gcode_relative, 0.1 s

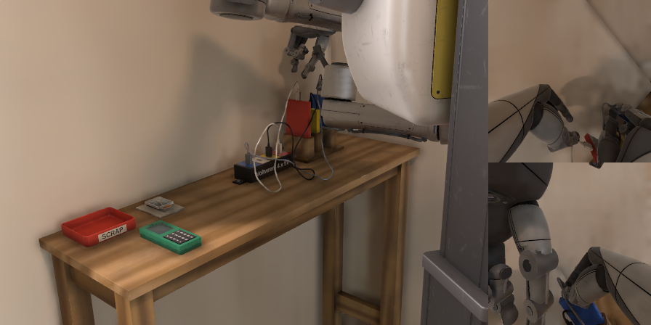R 801 -71 167, 88 28 -39, 35 -93 11, 0, tips 17 43 134, 17 59 136, 7 48 68, -11 47 60. L 768 1 222, 12 31 -94, -88 -40 -25, 10, tips 15 -32 134, 17 -69 136, 7 -47 80, -11 -44 71. Base. Camera -574 415 449, 93 -18 -31, -20 -98 -4

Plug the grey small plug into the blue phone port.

T1 G91 G1 X-0.3 Y-1.1 Z-0.1 A0.9 B0.0 C1.1 S0.0
T2 G91 G1 X0.4 Y-0.3 Z1.8 A1.8 B0.4 C0.5 S10.6
